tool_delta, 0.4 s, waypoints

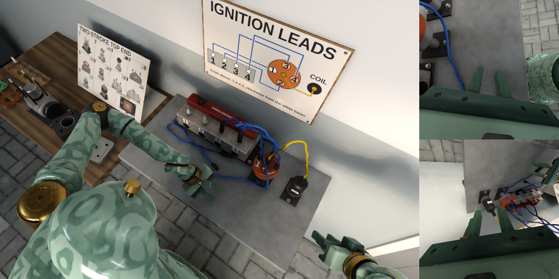R 296 739 127, -16 77 62, -94 -32 15, 35. L 8 915 310, 57 80 -20, -69 34 -64, 27. Base. Camera 948, -1 86 51, 100 1 0

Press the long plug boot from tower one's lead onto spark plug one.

R500500500 L466490356510498466502 B500500500
